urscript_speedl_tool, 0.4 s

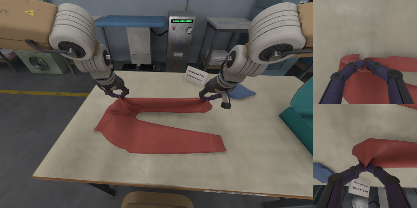R 218 342 368, 2 91 42, -100 0 6, 0, tips 0 -8 146, 0 8 146. L -164 345 388, -2 91 42, 100 0 5, 0, tips 0 9 146, 0 -7 146. Base. Camera 453, 0 72 70, 100 0 0

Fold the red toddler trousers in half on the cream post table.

speedl(in_tool([0.004, 0.000, -0.005, 0.00, 0.00, 0.00]), a=5) # right
rq_move(255) # right
set_thumb([0.000, 0.000, 0.000]) # right
set_index([0.000, 0.000, 0.000]) # right
speedl(in_tool([-0.003, 0.000, -0.005, 0.00, 0.00, 0.00]), a=5) # left
rq_move(255) # left
set_thumb([0.000, 0.000, 0.000]) # left
set_index([0.000, 0.000, 0.000]) # left
set_base([-0.211, 0.000, 0.000])
